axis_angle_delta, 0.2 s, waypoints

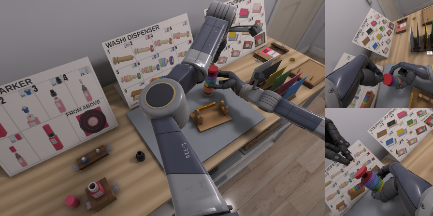R 652 -129 939, 52 82 -24, 85 -53 0, 39, tips 15 15 124, 23 70 126, 6 69 125, -10 42 56, -22 41 51. L 655 -125 1058, 0 0 -100, -81 59 0, 0, tips 15 -38 125, 17 -49 125, 6 -44 74, -10 -40 65, -21 -39 59. Base. Camera 148 257 1507, 60 -18 -78, -33 -94 -3

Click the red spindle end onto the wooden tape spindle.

right position: 0.0 0.2 0.1; gripper: 2.4; thumb: 0.3 3.0 -0.7; index: -0.2 -1.5 -0.4; middle: 0.0 -1.4 -0.5; ring: 0.0 0.0 0.0; little: 0.0 0.0 0.0
left position: -0.1 0.1 0.1; thumb: 0.0 -0.3 -0.1; index: 0.0 -0.1 0.0; middle: 0.0 0.0 0.0; ring: 0.0 0.0 0.0; little: 0.0 0.0 0.0
base: 0.0 0.0 0.0
